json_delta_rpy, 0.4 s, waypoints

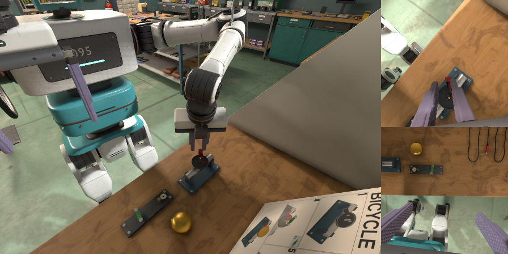R 353 -118 319, 0 0 -100, 0 -100 0, 128. L 408 194 120, -24 18 -95, 59 81 0, 24. Base. Camera 715 -71 529, -62 47 -63, 61 79 -1

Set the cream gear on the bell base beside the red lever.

{"right": {"position": {"x": 0.1, "y": -0.5, "z": -0.1}}, "left": {"position": {"x": 14.8, "y": -89.3, "z": -6.2}, "rotation": {"roll": -6.1, "pitch": -8.3, "yaw": -32.3}, "grip": 0.27}, "base": {"forward": -0.3, "left": 0.0, "turn_left": 0.0}}
